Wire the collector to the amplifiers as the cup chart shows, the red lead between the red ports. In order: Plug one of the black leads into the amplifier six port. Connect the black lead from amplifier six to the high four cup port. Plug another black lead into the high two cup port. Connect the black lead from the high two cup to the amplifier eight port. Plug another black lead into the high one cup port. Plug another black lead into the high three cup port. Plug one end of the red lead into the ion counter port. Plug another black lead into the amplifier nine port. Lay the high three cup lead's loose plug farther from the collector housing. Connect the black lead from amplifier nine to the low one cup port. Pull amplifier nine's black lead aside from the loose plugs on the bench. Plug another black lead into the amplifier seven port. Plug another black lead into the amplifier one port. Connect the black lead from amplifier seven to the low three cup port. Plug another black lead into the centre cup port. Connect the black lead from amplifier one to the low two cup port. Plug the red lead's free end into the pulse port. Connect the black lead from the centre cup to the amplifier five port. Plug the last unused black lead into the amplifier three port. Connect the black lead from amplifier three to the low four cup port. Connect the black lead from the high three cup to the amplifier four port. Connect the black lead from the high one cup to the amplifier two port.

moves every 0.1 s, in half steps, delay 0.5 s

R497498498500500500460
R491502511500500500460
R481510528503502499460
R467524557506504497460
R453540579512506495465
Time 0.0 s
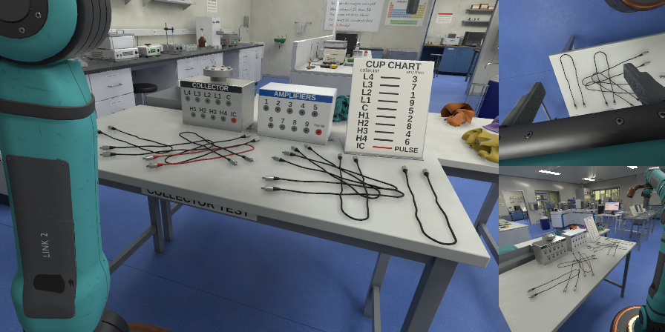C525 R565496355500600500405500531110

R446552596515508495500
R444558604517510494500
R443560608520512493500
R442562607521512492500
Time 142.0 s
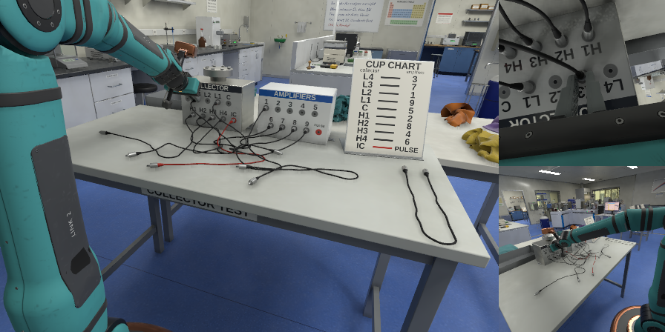C525 R452564526525557578405500531012

R500496500506508497505
R499498497
R496508484497502501500
R489520468491500504500
R489522468491500504500
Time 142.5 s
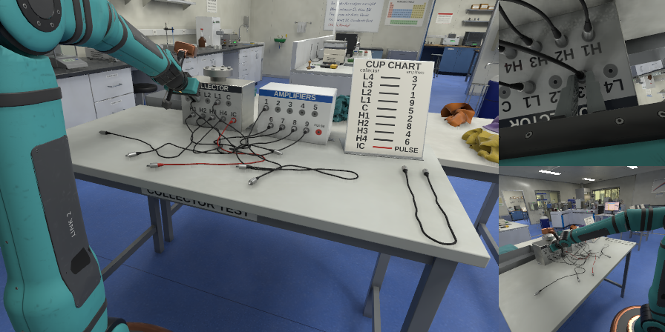C525 R452564526526556578405500532013

R493512477
hold
hold
hold
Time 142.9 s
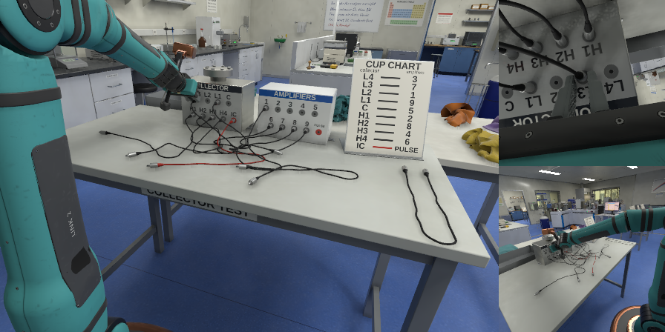C525 R451566524529556578406500535017

R501498498499500502500
R502498497
hold
hold
R499496497
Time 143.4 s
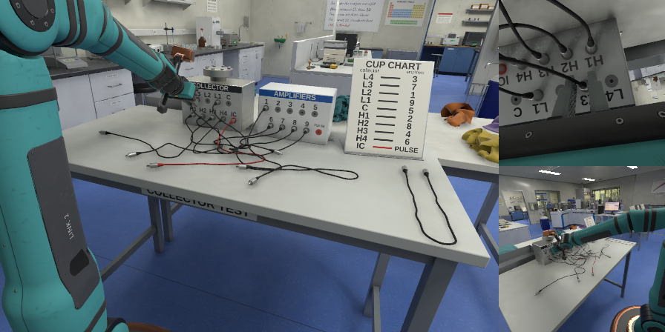C525 R450567521528558576406500535017

R499496497500500500483
hold
hold
hold
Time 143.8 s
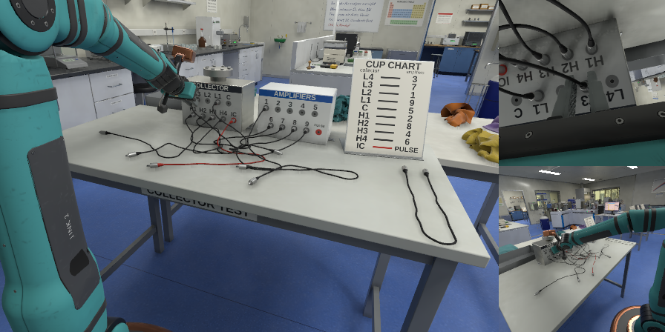C525 R450568521528559576406500535017

hold
R499496502
R500496504
R500496507
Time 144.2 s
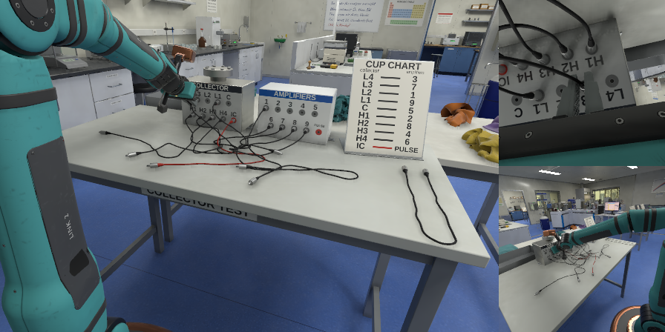C525 R450567521528559576406500535008

R502498508
R503496511503500499500
R503496511
R505496515
R504498514
R505498512
